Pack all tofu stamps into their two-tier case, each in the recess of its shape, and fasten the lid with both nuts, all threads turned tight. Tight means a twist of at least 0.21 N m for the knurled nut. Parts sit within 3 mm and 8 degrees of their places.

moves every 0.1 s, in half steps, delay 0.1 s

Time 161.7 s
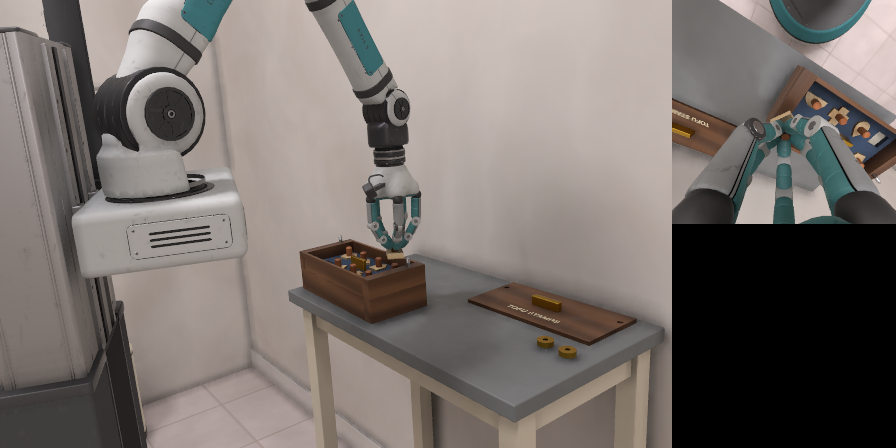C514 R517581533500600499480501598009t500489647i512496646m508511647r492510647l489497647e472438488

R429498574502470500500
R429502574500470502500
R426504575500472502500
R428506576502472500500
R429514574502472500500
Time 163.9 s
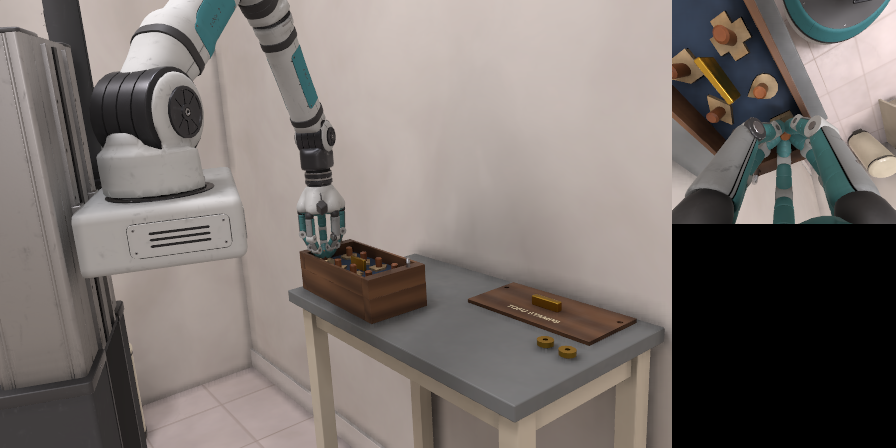C514 R485596569500600500436500577009t500489647i512496646m508511647r492510647l489497647e461451513

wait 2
Rt500505497i494502496m495494496r504494496l506503496
R498500498t500499500i499500500m500499500r500499500l501500500
Ri501500500m500501500r500501500l499500500
R500500498m501501500r500501500
Rt500500499i501500499r499501499l499500499
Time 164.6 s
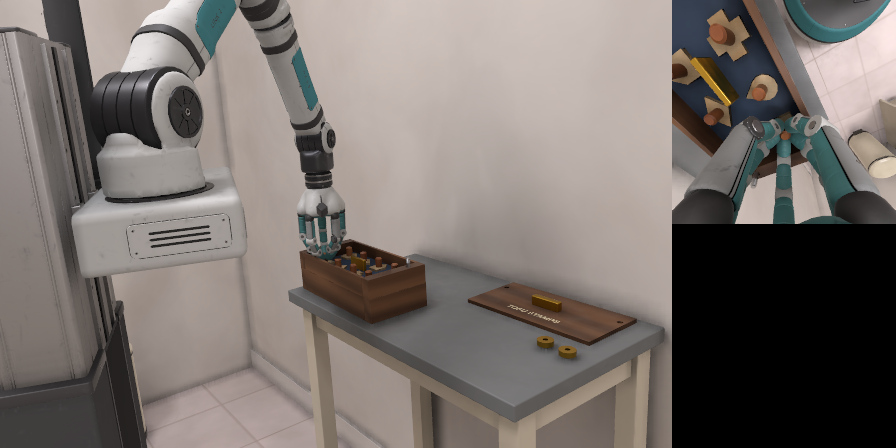C514 R485596569500600500436500577012t500487648i514496647m509513647r492511647l488496648e461451513

R498498498t500499499m501501499
R498496498t500495499i505499499m503504499r496504499l495498499
R498492500t500490500i509497500m504506500r494508500l492497500
R500474498t500488500i511496500m506508500r492512500l490497500
R503452496t500489500i512496501m506509500r490515500l489496500
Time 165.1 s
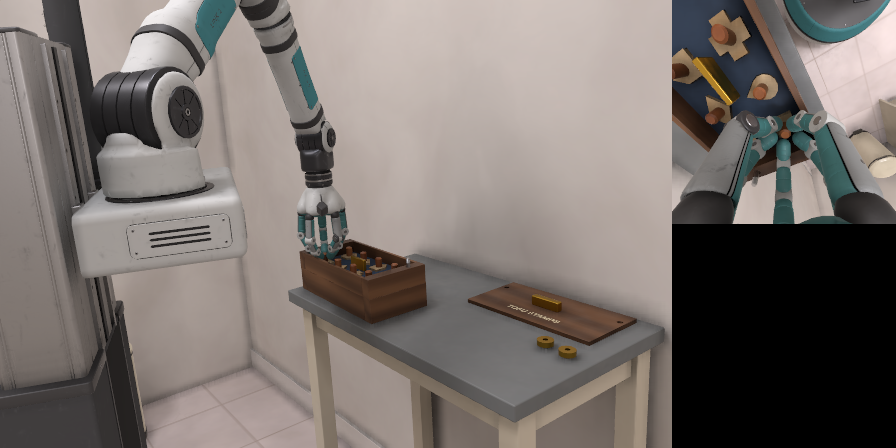C514 R485594569500600500436500577027t500479647i521494646m513518647r487517646l481494647e461450512

R521430486500508500500t500490500i511496501m507509500r492511500l489496500
R543422476500520500500t500490500i511496501m507510500r494508501l488496500
R568444464500532500500t500489500i511496500m507510500r495507501l488496500
R586476456498540500500t500489500i512496500m507510500r495508501l488496500
R595502453498544500500t500492500i508497500r496505500
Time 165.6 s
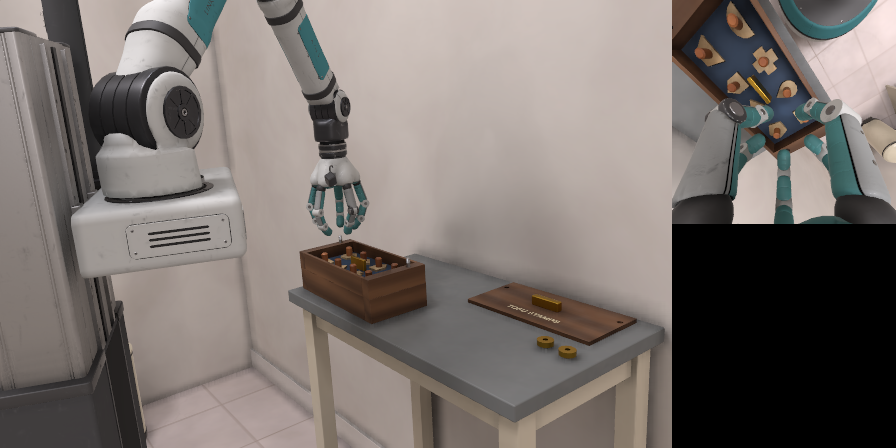C514 R499580562500600500455500589060t500463647i537488647m523531647r477531647l465489646e464442501

R597514454500544500500i504499500m502503500
R595522451500544498500
R593522451500544498500i499500500
R593522451500546498500
R595522453500546498500
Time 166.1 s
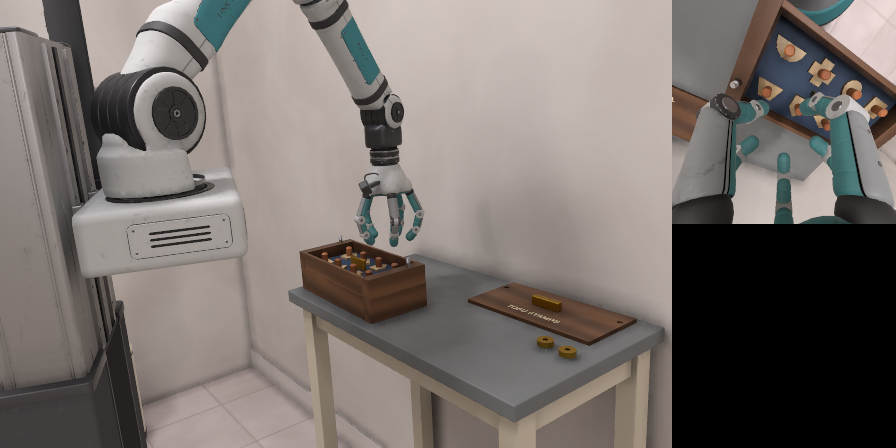C514 R525585549500600500496500600068t500458647i540487647m525535647r475534646l460487646e478447498

R593524453498544500500
R593522451498544500500
R593522451500544498500
R595522453500544498500
R595524453500544498500
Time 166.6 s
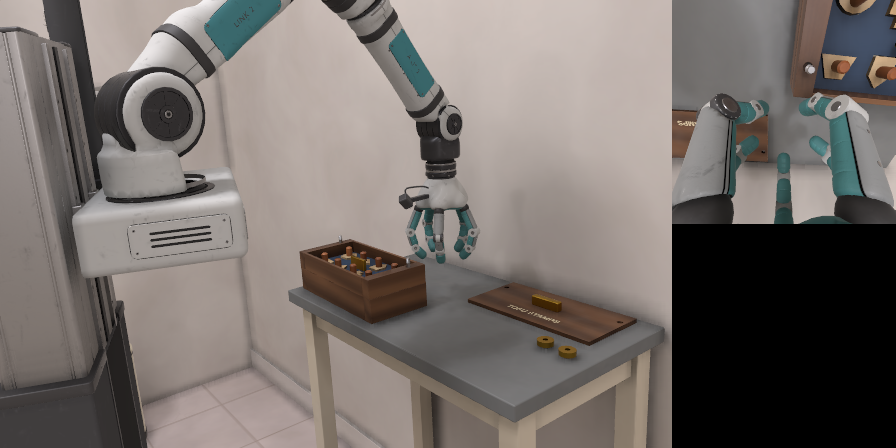C514 R551592536499600500537500593068t500458647i540487647m525534647r475534646l460487646e493457493

R593524453500544498500
R593524453500544498500
R593526453500544498500
R593528453500544498500
R589528452500544498500
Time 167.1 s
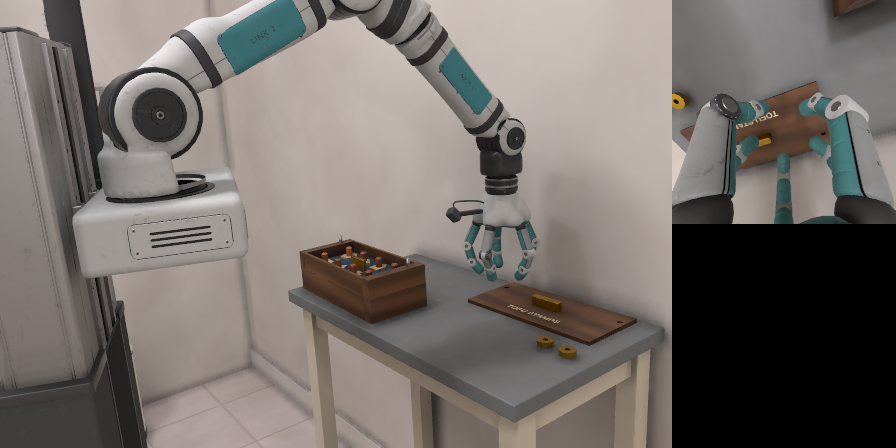C514 R576600523499600500572500570068t500458647i540487647m525534647r475534646l460487646e507471487

R577528460500534498500
R559528469500522498500
R530522483
R507514493
R498506498500500500500
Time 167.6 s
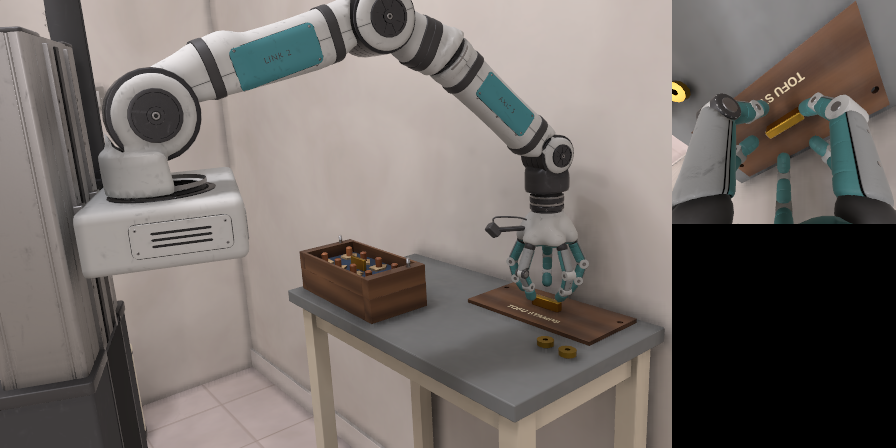C514 R589607516500600500583500556068t500458647i540487647m525535647r475534646l460487646e514483484

hold
hold
R498498500500500498500
hold
hold
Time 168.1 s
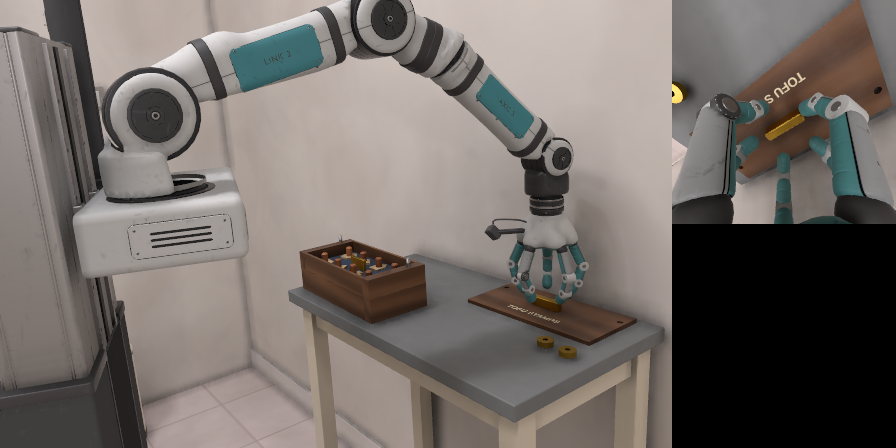C514 R589607517500600500583500555068t500458647i540487647m525535647r475534646l460487646e514484484

R499510496t500502500i498501500m499498500r501499500l501501500
R499522494t500505500i495502500m497496500r503496500l504502500
R499524496t500505500
R498518498t500505500i495502500m497496500r503496500l504501500
R498508498t500505500i495502500m497496500r503496500l504501500
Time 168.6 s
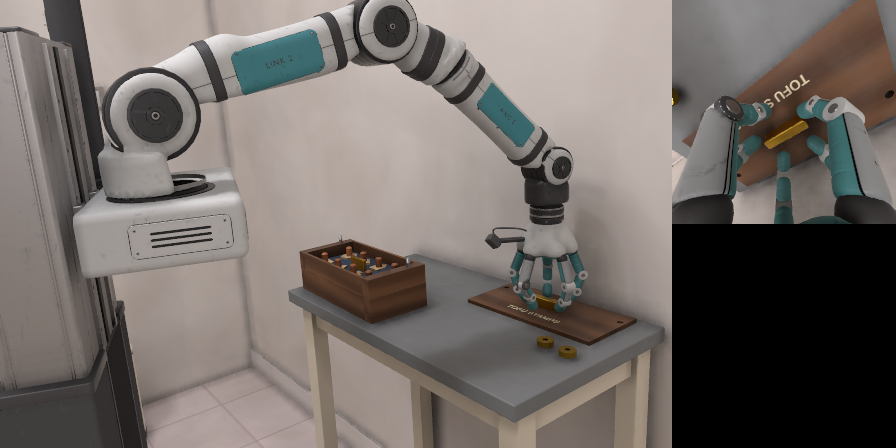C514 R589612516500600500583500555059t500463647i536488647m522531647r478530646l464489646e515487484

R498502498t500505500i495502500m497496500r503496500l504501500
Rt500505500i500500499m497496500r503496500l504501500
Rt500505500i501500499m497496500r503496500l505501500
Rt500505500m497496500r503496500l499500500
Rt500505500m497496500r503496500l499500500
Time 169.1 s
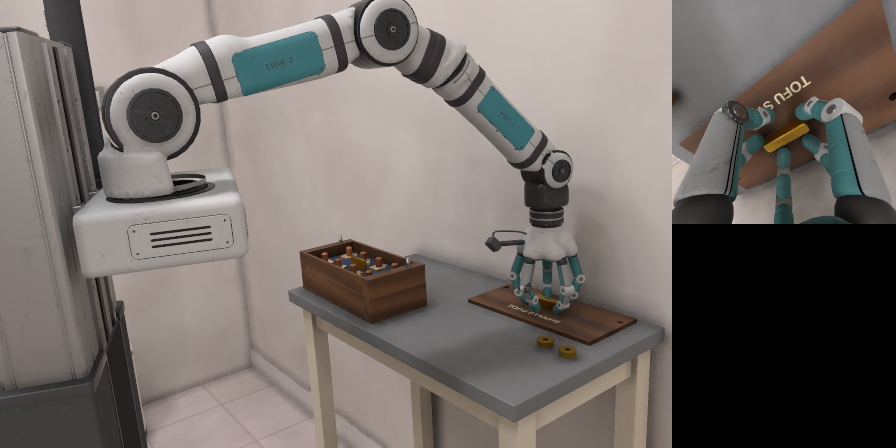C514 R589613516500600500583500555045t500471647i535488646m518525647r482525647l468489647e515487484

Rt500505500m497496500r503496500
Rt500505500m497496500r503496500
Rt500505500m497496500r503496500
Rt500505500m497496500r503496500
Rt500505500m497496500r503496500
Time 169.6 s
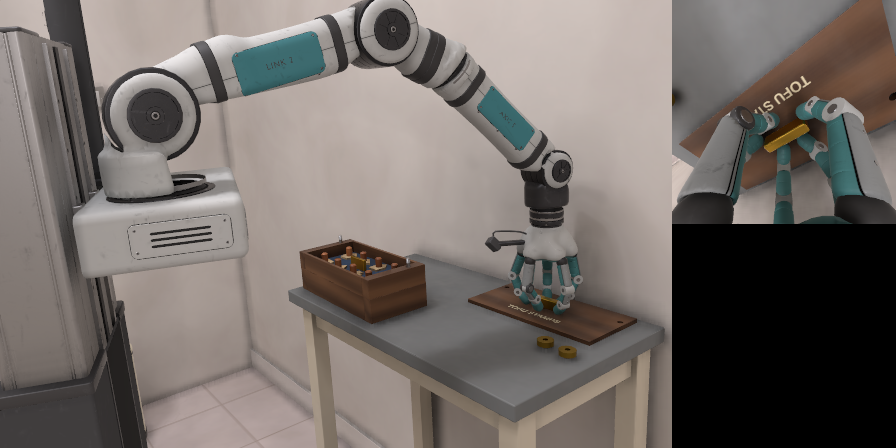C514 R589613516500600500583500555030t500479647i535488646m514520647r486519647l466489647e515487484

Rt500505500m497496500r503496500
Rt500505500m497495500r503496500
Rt500505500m497495500r503496500
Rt500506500m497495500r501499500
Rt500506499i501500500m500499499
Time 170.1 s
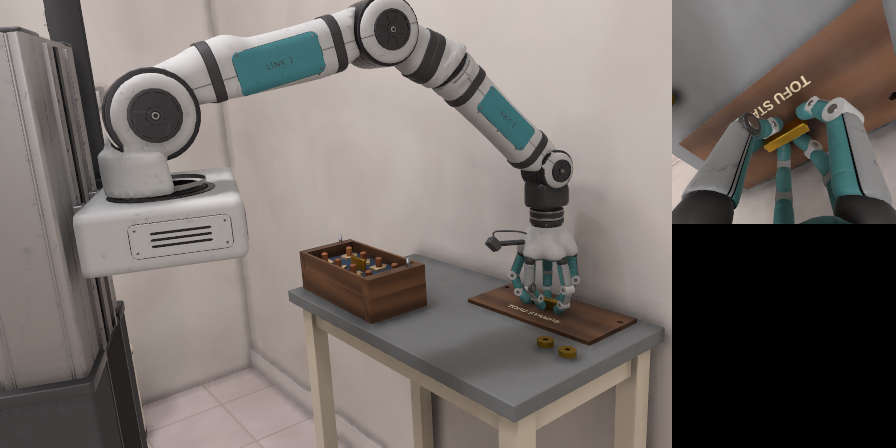C514 R589613516500600500583500555018t500486647i535488646m511515648r489515647l466489647e515487484

Rt500506500m500500499
Rt500505497i494502498m494491495r506492495l508503497
Rt500514491i479507492m485479486r514480486l521507491
Rt500522483i468511483m479470474r520471475l532511482
Rt500524481i470512483m480469471r520470473l531513481
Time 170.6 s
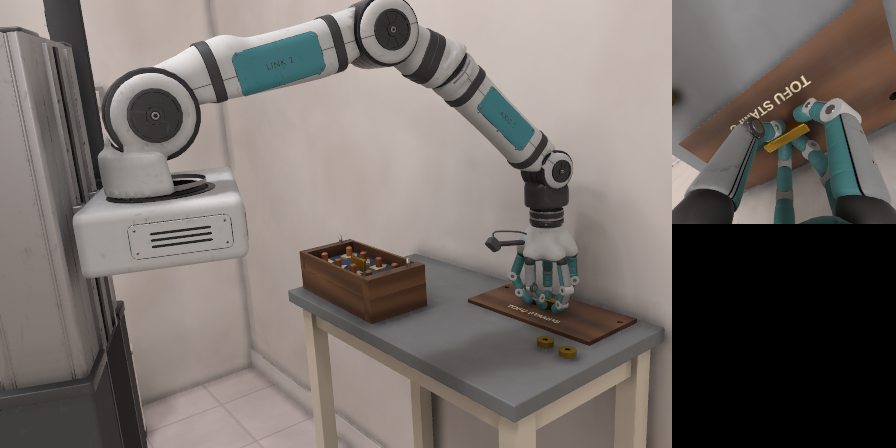C514 R589613516500600500583500555012t500490646i522489642m506514646r493514646l480489642e515487484

Rt500524481i484511491m482469472r518470473l516513490
Rt500523483i499510499m482467470r518469472l502513498
Ri501511500m483467471r517468471l500514499
R498486498t500523483i501512500
R498464500t500524482i501513499r517468470l500516498
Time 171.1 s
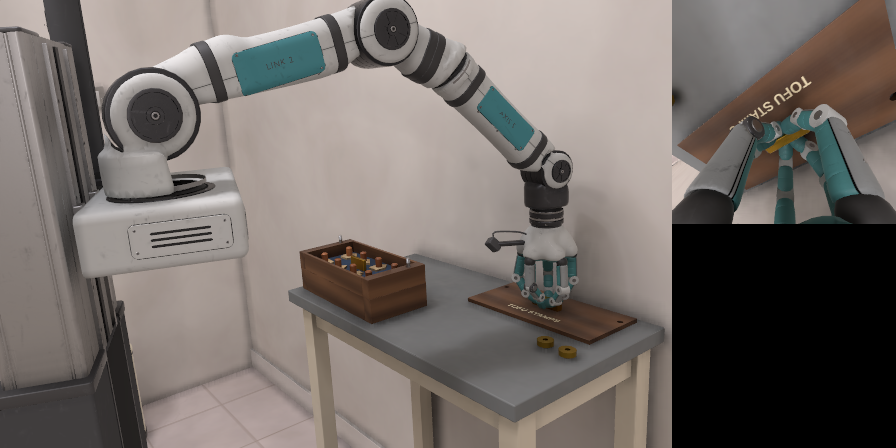C514 R589612516500600500583500555011t500490645i513490638m506514646r493514645l487490639e514487484

R485438505t500524481i502514499m483466469r517467470l499517498
R461416513
R439416523i503515499m484466470r515467471l498519498
R423430530500502500500
R412446536500502500500i504517500m485465470l496520499
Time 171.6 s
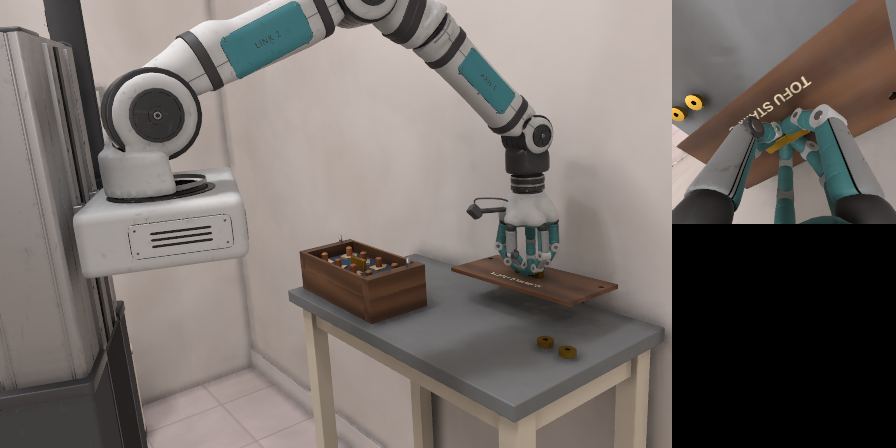C514 R578594521501600500584499555011t500491645i513490638m506514646r493514646l487490639e505467486

R405456536
R403464536i505518500m485465469r514466470l494521499
R401470538502502500500i506519500m486464468l494522499
R401474540
R399476537i507520500r514465470l494523499
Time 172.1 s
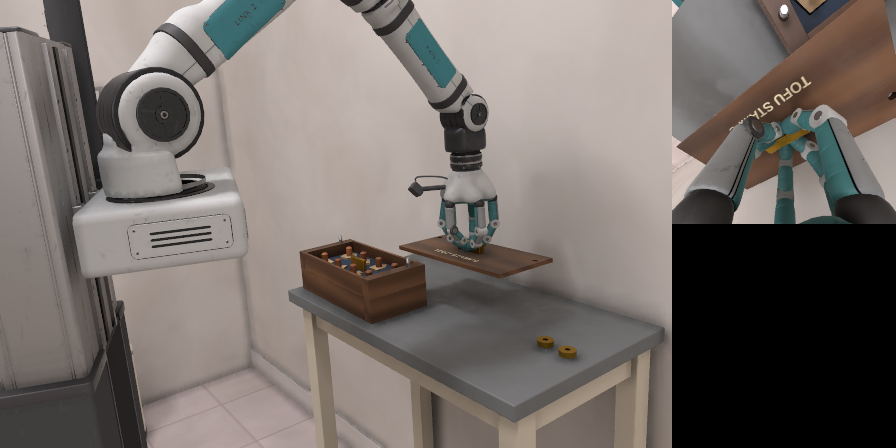C514 R552585533502600501584498554011t500491645i514490639m506514646r493514646l487490639e490451490

R399478537500500500500
R401480540i501520496m487463467r512464469l499523495
R401482540500502500500t500522483i497521493l503524492
R399482539
R399486537502502500500m488462467r511463469l504524491
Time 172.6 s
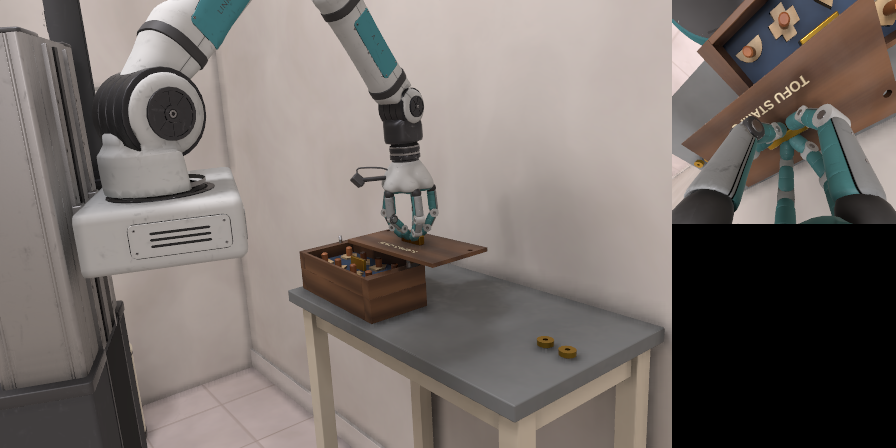C514 R525581545503600501585497553011t500492644i519491642m506515646r494515645l481491643e476443494

R399490537
R408498535
R423508530
R447514520502500500500i496522493m489461467r510462469
R476512508
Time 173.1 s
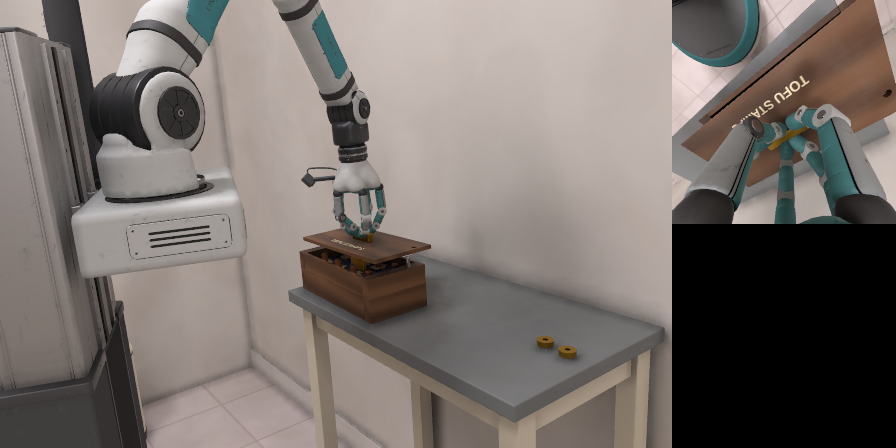C514 R503582554503600501585497552011t500492644i519491642m506514646r494515645l481491643e466441498

R494508499
hold
Ri496522492m490460466r509461468l505525491
hold
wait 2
R498498498502502500500r508460468
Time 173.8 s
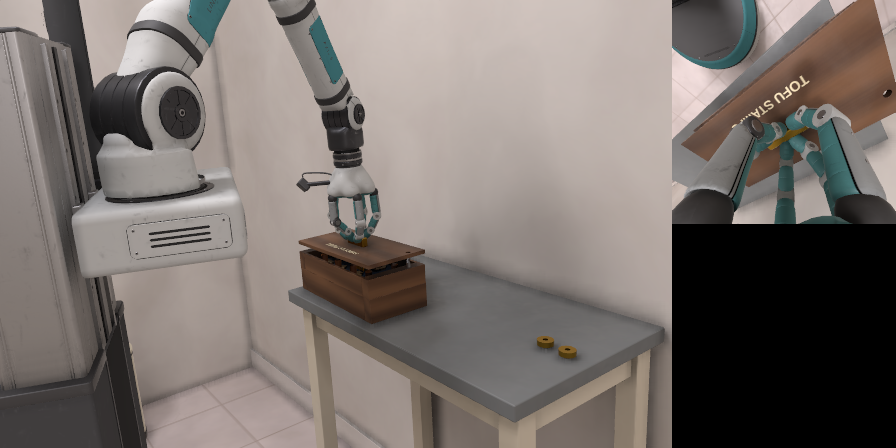C514 R502584554503600502585497552011t500492644i519491642m506514646r494514645l481491643e466441499

R499500496502502502500
R499502496i495523492m491459466l505525490
R498504498
R498504498
R498504498
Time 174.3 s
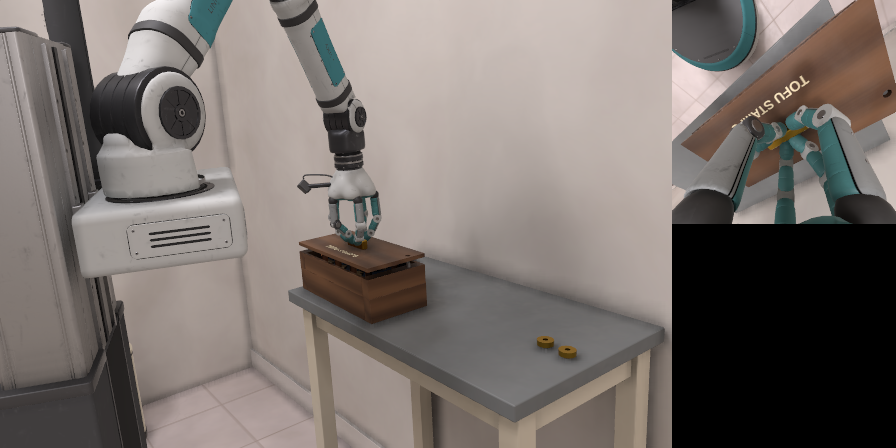C514 R502585554502600502586497552011t500491644i519491642m506514646r494514645l481491643e467442500

R498506498
R498508498
R498508498
R498506498
R498502498
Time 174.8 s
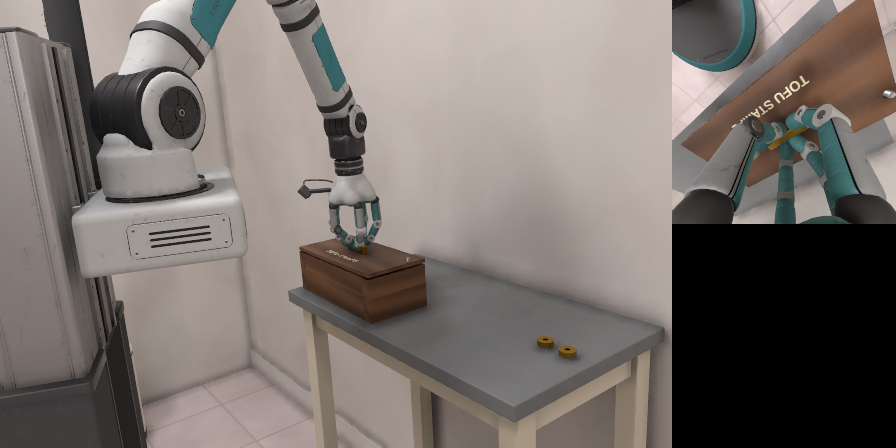C514 R502588554502600502586497552011t500491644i519491642m506514646r494514645l481491643e468444501

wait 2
R498498498t500513491i496511496m492473482r507474483l505513495
Rt500501499i500501500m499497499r500497499l500501500
Rt500499500i501500500m501500500r499500500l499500500
Rm501501500r499500500
Rt500500499i502501500r500500499l498501500
Rt500499499m501500499r500500499l498501500
Rt500496499i506500500m502502499r498502499l494500500
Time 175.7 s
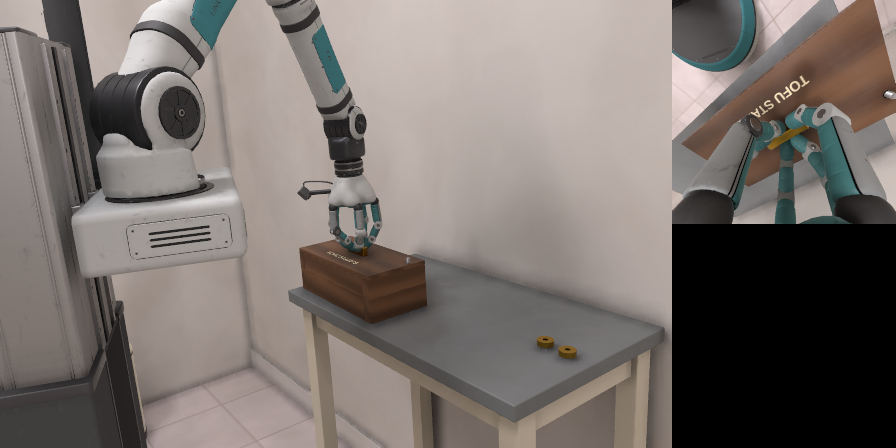C514 R502588554502600502586497552016t500489644i520489642m507517647r493517646l480489643e468444501

Rt500485501i515499503m508507499r492506500l486499502
Rt500482502i522497504m512510499r488510500l479498503
Rt500482502i527496503m512510500r488510501l474496503
Rt500485502i521496502m509509501r491510501l482496502
Rt500487501i512496501m507509501r493509501l489496501
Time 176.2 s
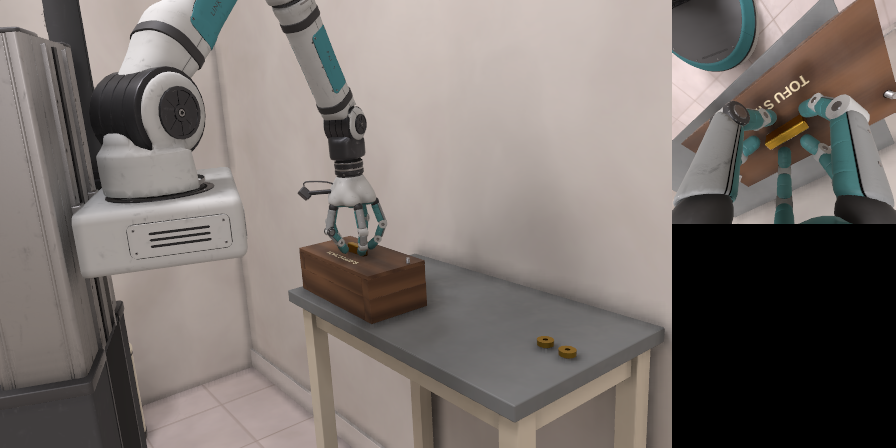C514 R502588554502600502586497552051t500468646i547486646m520527646r480527646l455486646e468444501

Rt500491500i504498500
Ri499499500m504504500r497504500l499499500
Rt500498500i498500500m502502500l501500500
Ri497501500l502501500
Ri497501500l503501500
Ri497501500l503501500
Ri497501500l503501500
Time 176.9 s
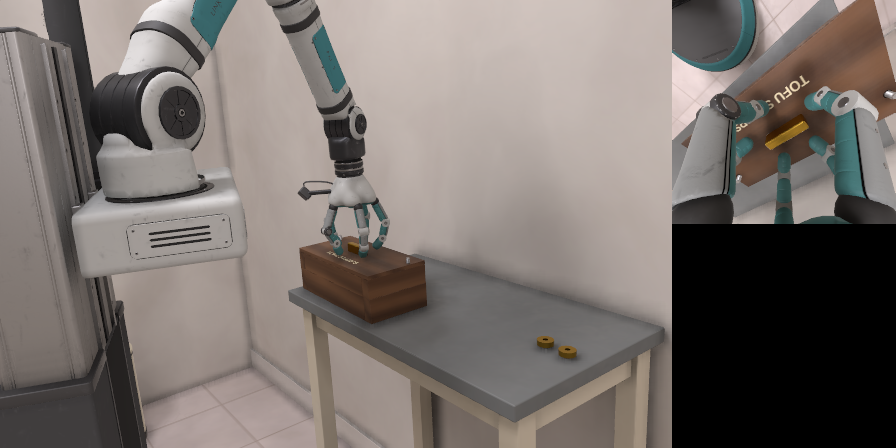C514 R502588554502600502586497552068t500458647i547485647m525534646r476534647l454485647e468444501

R498488498t500504500m498498500r502497500
R498468498t500507500i495502500m496495500r504494500l505502500
R513462484500498500500t500510500i492502500m494492500r506492500l508502500
R541476457500494500500t500505500i490503500m494491500r506492500l510503500
R563496437500486500500t500506500i489504500m497496500r503496500l511504500
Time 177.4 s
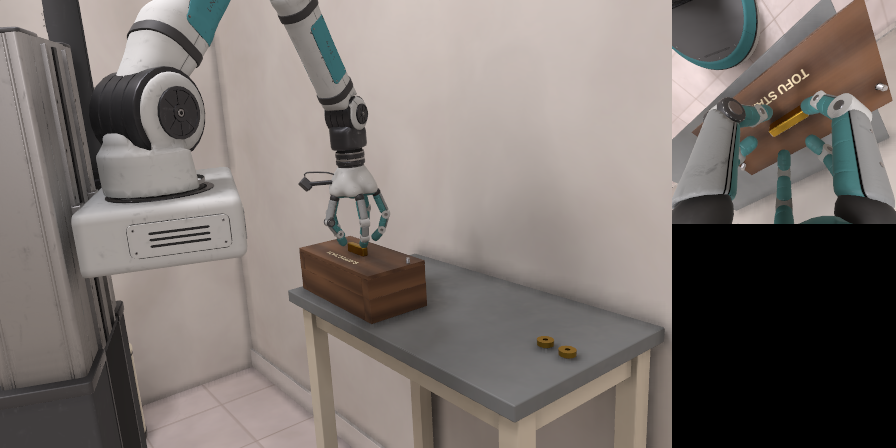C514 R506583550502600503585497553051t500467647i540487647m520527647r481527647l461487647e468440496

R573508429498478500500t500504500i489504500m497496500r502496500l511504500
R575514427498474500500t500504499i497501499m498497499r502496499l503501499
R573518427498474500500t500512496i487504495m490486494r510486494l513504495
R573518429498474500500t500501500i498500500m499499500r501500500l502501500
R573518429498474500500t500498501i498501501m501502501l502501501
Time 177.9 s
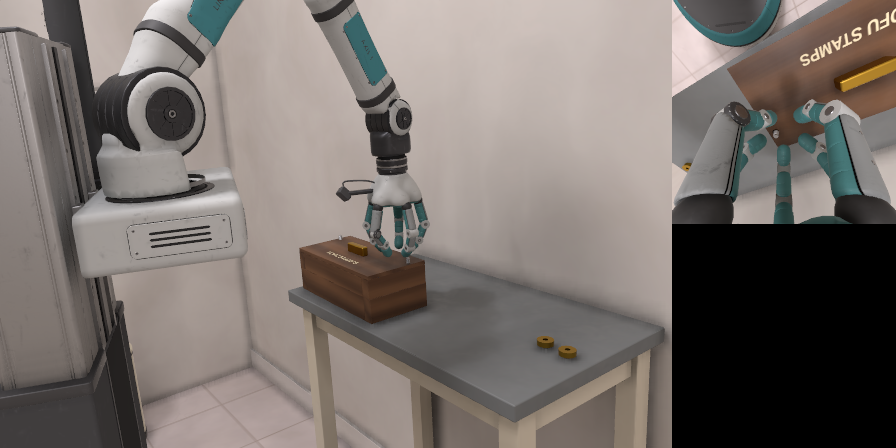C514 R526587531500600502570498571028t500477645i526491644m513517644r487517644l475492644e479442489

R573518427498474498500i501500502
R571520426498474498500
R573520429500474498500
R573522429500472500500
R573522429498472500500
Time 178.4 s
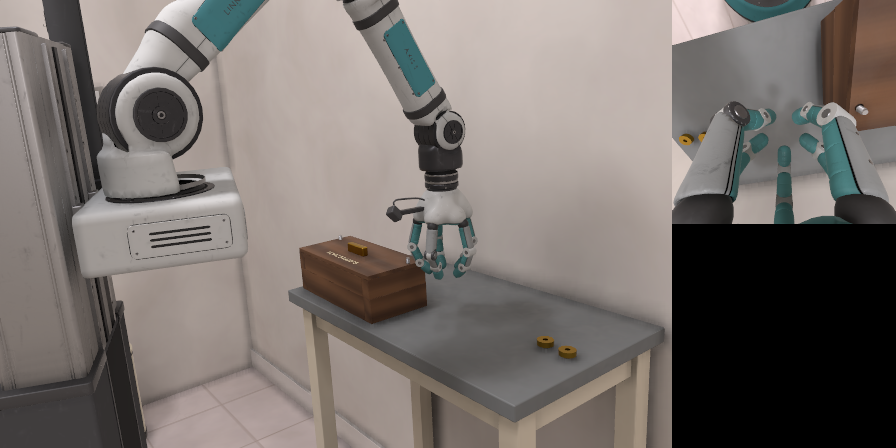C514 R546593511500600502550498587042t500471647i528491646m517523646r484523646l472491647e492448481

R573522429498474498500
R573524429498474498500
R571526428498474498500
R571528430498474500500
R571530430498474500500
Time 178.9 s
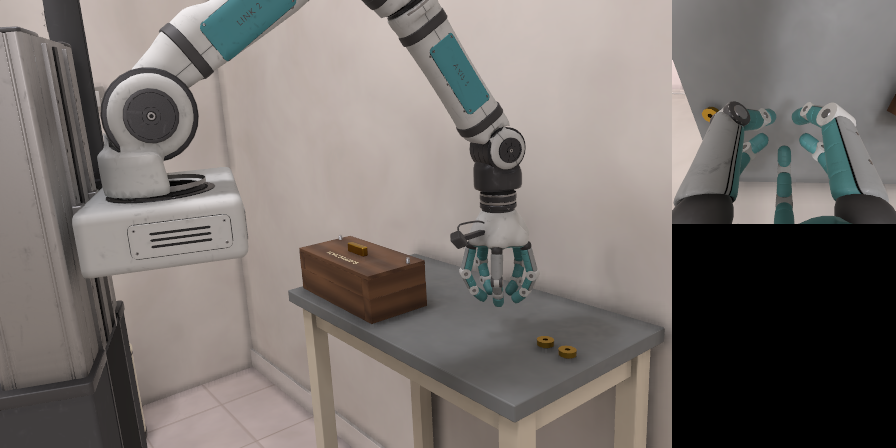C514 R566600492500600501527499596042t500471647i527491646m517523646r484524646l472491647e505458472

R563536439500476498500
R546540452500484498500
R528536471498490498500
R511524486
R501510496
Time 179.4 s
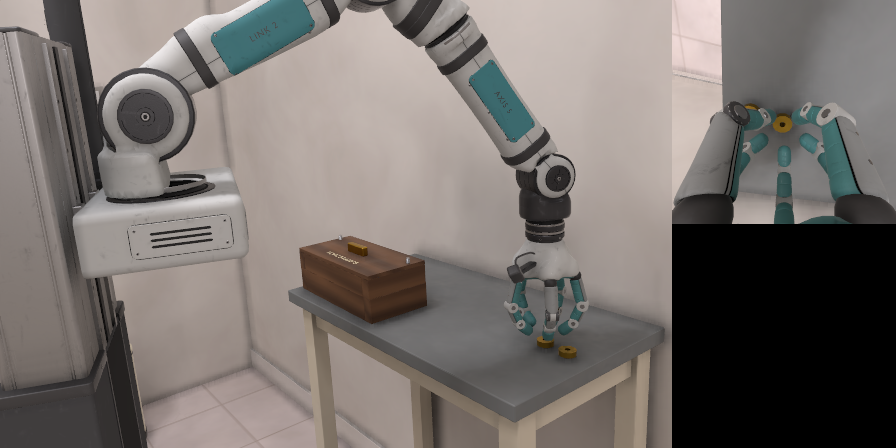C514 R577610481500600500513500599042t500471647i527491646m517523646r484524646l472491647e513469467

R498502500
hold
hold
hold
R498508498t500503500i498500500m499498500r501497500l503501500
R498518498t500505500i496501500m498496500r502496500l505501500
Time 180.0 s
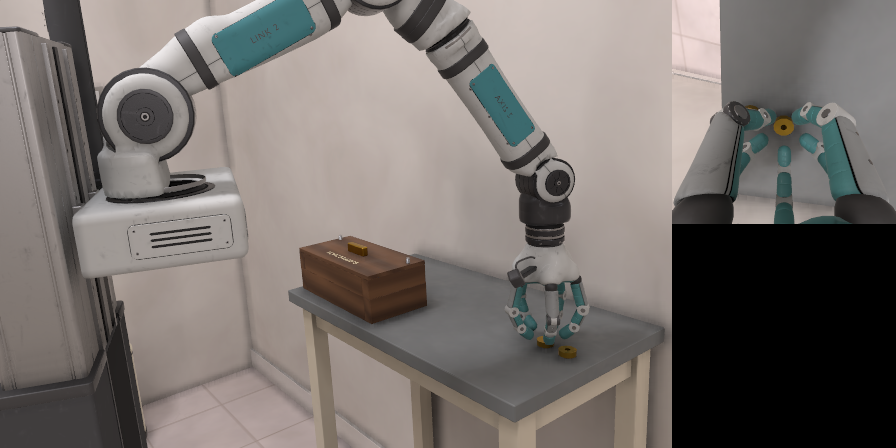C514 R577611481501600500513500599042t500471647i527491646m517523646r484524647l472491647e513470467

R500520498t500505500
R500514500500500500500t500505500i496501500m497496500r503496500l505501500
Rt500505500i496501500m497496500r503496500l505502500
R498502498t500505500i496501500r503496500l505502500
Rt500505500i496502500m497496500r503496500l505502500
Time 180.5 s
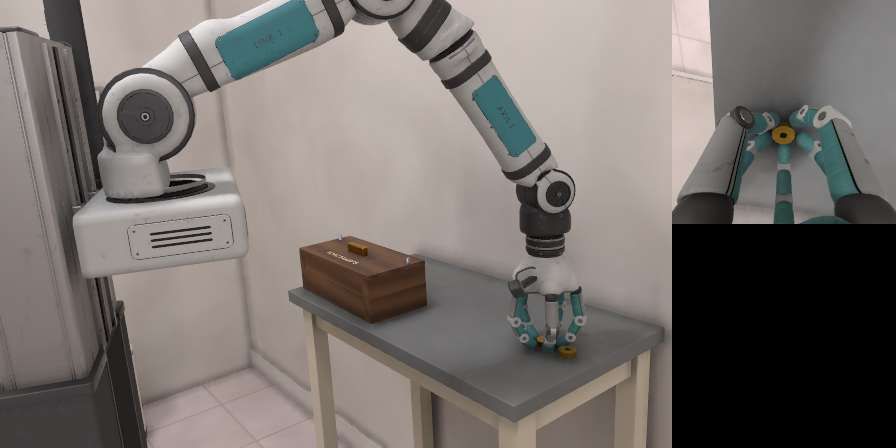C514 R577615481500600500513500599028t500478647i522493646m513518647r487518647l479493647e514472468

Rt500505500i496502500m497496500r503496500l505502500
Rt500500499i496502501m499500500r500499500l501500500
Rt500500499i496501500m500500499r500500499
Rt500505498i497501498m496495497r504495497l506502497
Rt500511496i491503494m492489494r508489494l513504494
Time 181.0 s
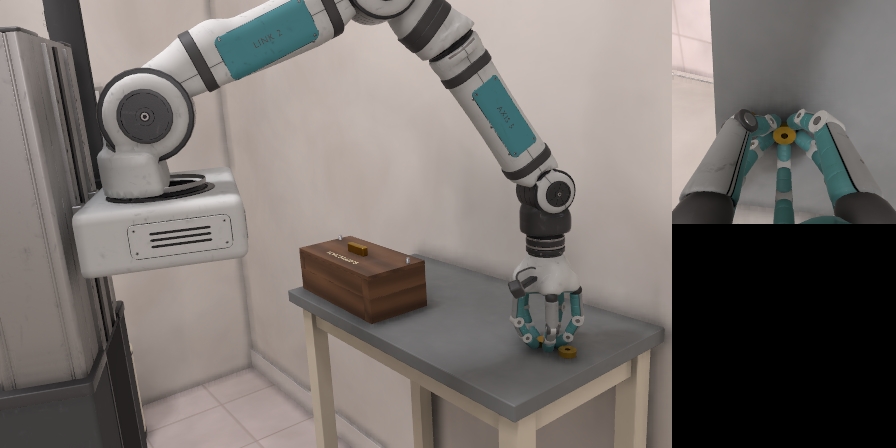C514 R577615481500600500513500599025t500480647i518494647m513517647r488517647l481494647e514472468

Rt500514494i486504491m489485491r511484491l518506490
Rt500511495i488503494m491488493r509488493l514505493
R498496500500498500500i488503494m491487493r508488493
R493482505500488500500i488503493m491487492r508488492l514506492
R483466515500474500500t500511494i487504493m490487492r508487492
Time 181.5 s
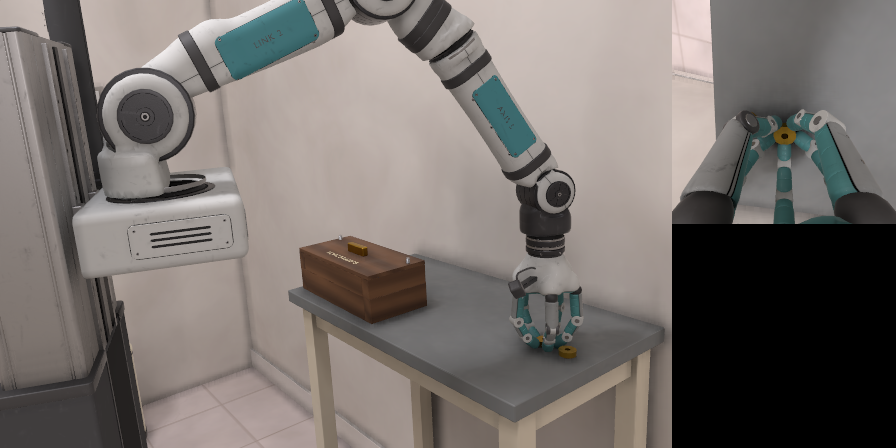C514 R577614481500600500509500600022t500482647i518494646m512516647r489515647l483494647e514471468

R461458535500450500500r509487492
R441454554500426500500t500512494
R432454564500414500500i486504492m490486491r509486491l515507491
R430454566500412502500t500513493i484504491m489484490r510484490l517507490
R430454564500414502500t500514493i483505490m488483489r511484489l518507489
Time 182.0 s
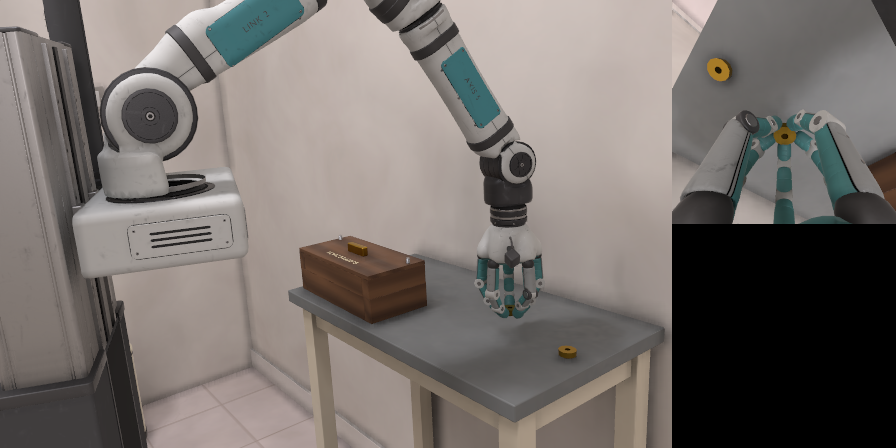C514 R562602496500600499446501584022t500482647i518495646m512516647r489515647l483494647e504458475

R430454564502414502500
R432454564502414500500
R432452564500414500500m488484489l518508489
R430452566500412502500
R430454566502412502500
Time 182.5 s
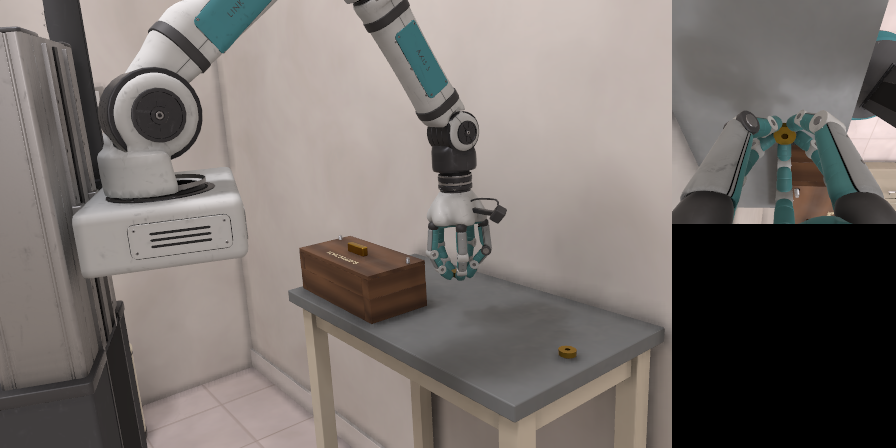C514 R544590515501600499402501518022t500482647i518495646m512516647r489515647l483494647e489447483

R430454564502414502500
R433454560500418500500
R443460554500436500500
R453470542502458502500
R473484523502478502500
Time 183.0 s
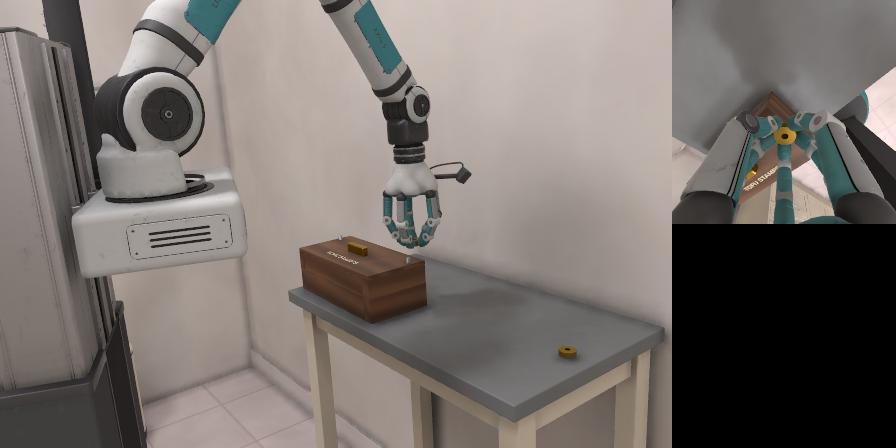C514 R528579531500600500411500454022t500482647i518495646m512516647r489515647l483495647e477440487

R490496508
hold
hold
hold
hold
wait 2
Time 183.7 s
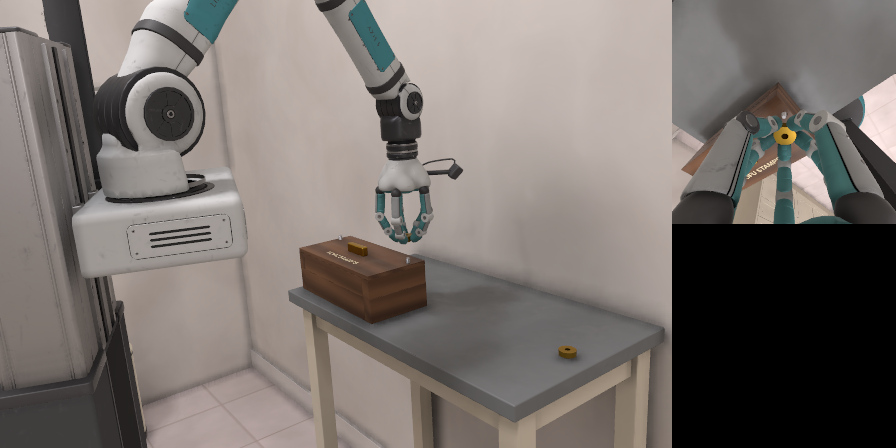C514 R527579532500600500413500452022t500482647i518495646m512516647r489515647l483495647e477440487

R498510498
R498524500
R498530500i483504490r510483489l517509489
R498530500
R498522498
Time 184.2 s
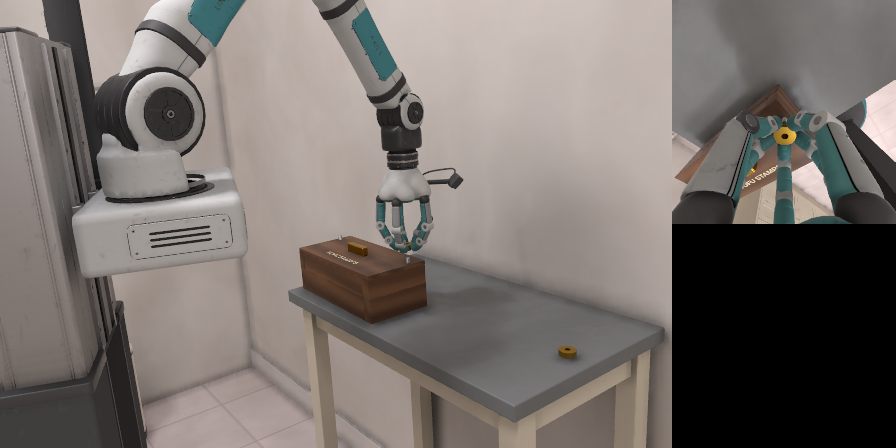C514 R527585533500600500412500452022t500482647i518495646m512516647r489515647l483495647e479443490

R498516498
R498510498
R498506498
R498504498
hold
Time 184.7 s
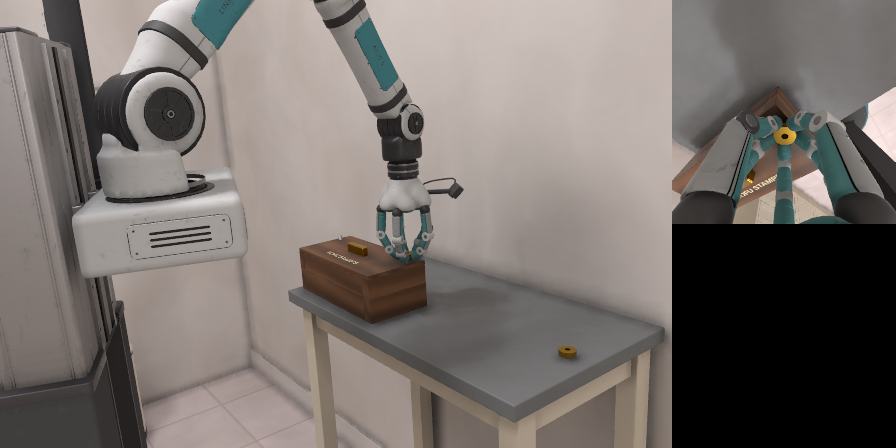C514 R527589533500600500412500452022t500482647i518494646m512516647r489515647l483495647e481445491

R498500498
hold
hold
R496498497500544500500
R497498495500588500500
R497498495500604500500
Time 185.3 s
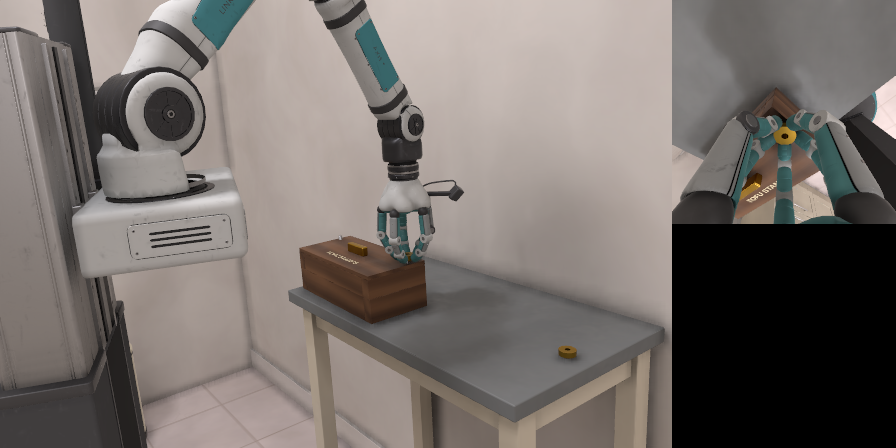C514 R527589532500600500402500481022t500482647i518494646m512516647r490515647l483495647e481445491

R497498493500606500500
R497498493500606500500
R495498493500606500500
R495498493500606500500i483506490m487484489l517508489
R493498495500606502500
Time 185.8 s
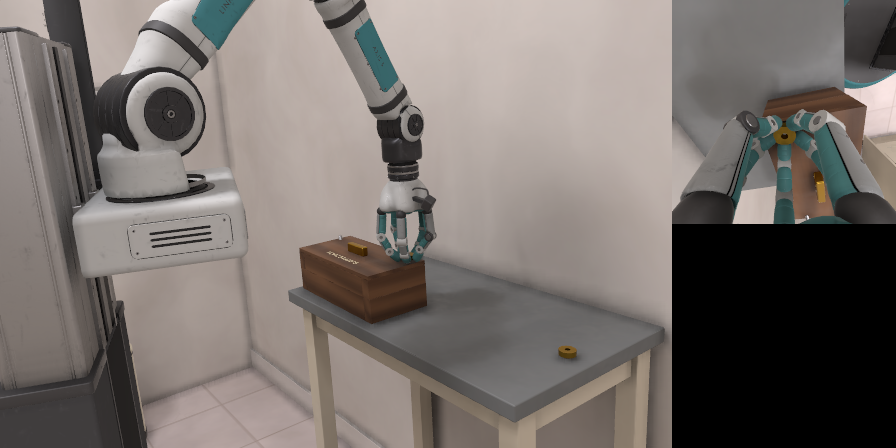C514 R527589532501600501430500572022t500482647i517494646m512516647r489515647l483495647e481444491

R493498495500604502500
R493498495500604500500
R493498495500606500500
R493498497500606502500
R493498497500606502500
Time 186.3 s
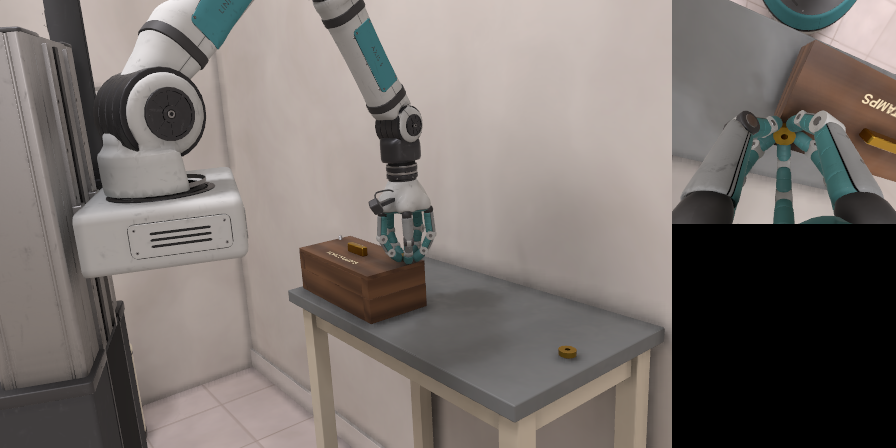C514 R526589532501600500521499598022t500483647i517495646m511517647r488515647l483495647e480444491

R492498498500606502500
R492498498500606502500
R494498499500606500500i485504491m489483489
R494498499500606500500
R494498501502606500500
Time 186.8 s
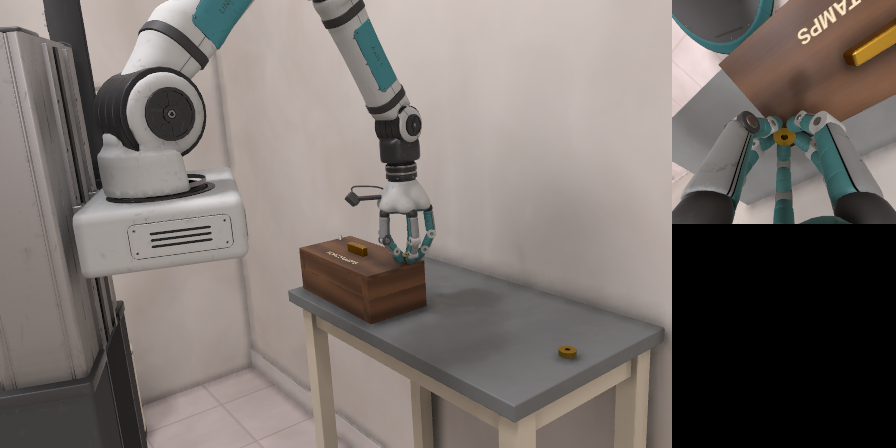C514 R526589532501600500593499536022t500483647i517496646m511517647r488516647l483495647e480444491

R494498501502606502500
R494498501500606502500
R496498501500604500500
R496498501500604500500
R496498501502606500500
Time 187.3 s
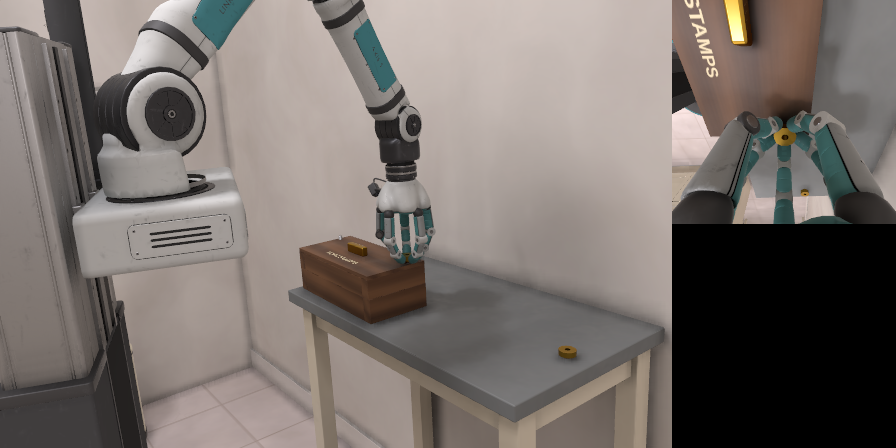C514 R526589532500600500582499443022t500484647i517496646m512517647r489516647l483496647e480445492

R498498502502606500500
R498498502502606500500
R498498500500606500500t500512493i484503491
R498498500500606500500
R498498500502606500500
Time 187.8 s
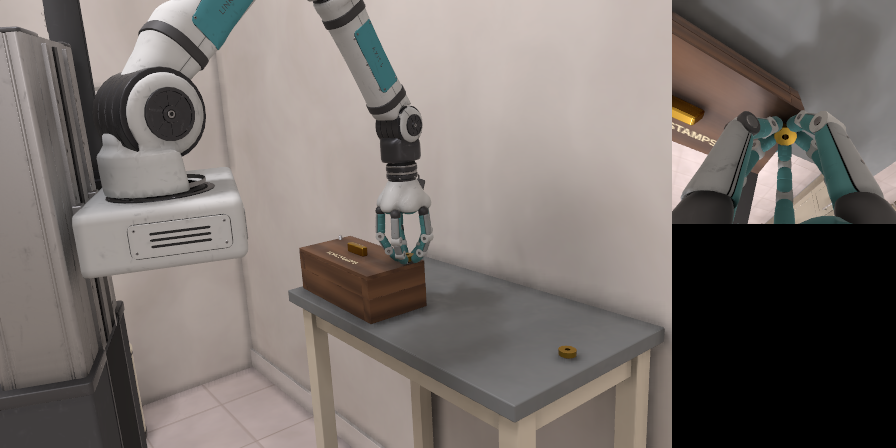C514 R526589533500600499497499400022t500483647i518495646m513517647r490517647l483496646e481445492

R500498500502606500500
R498498500500578500500
R498498500500536500500
Ri483505490m486483488l516507490
hold
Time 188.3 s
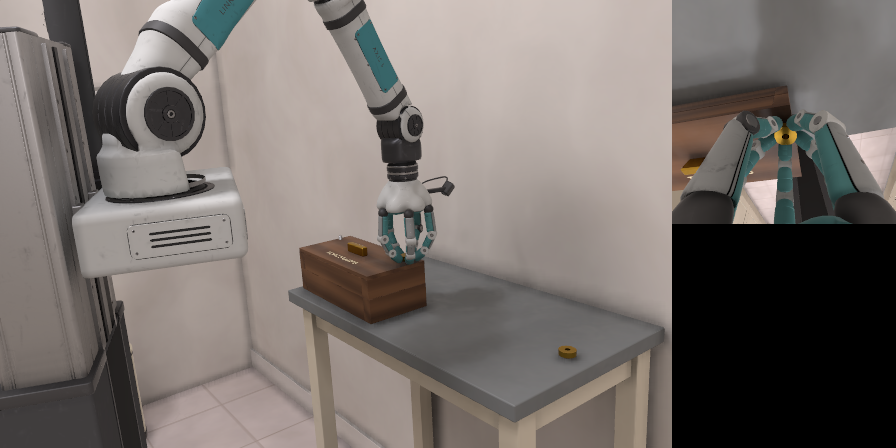C514 R526589532500600500445500416022t500483647i518495646m513517647r490516647l484496646e481445492

Ri484505490m486484489l515507491
R498498498t500506497i492502496m493492495r504491495l507503496
R497498495500504500500t500499500i500499500m500499500r501500500l501500500
R497498495500506500500m501500500r500501500l499500500
R497500495500506500500i501500500m501501500r500501500
R499500496502506500500t500500499r499501499l499500499
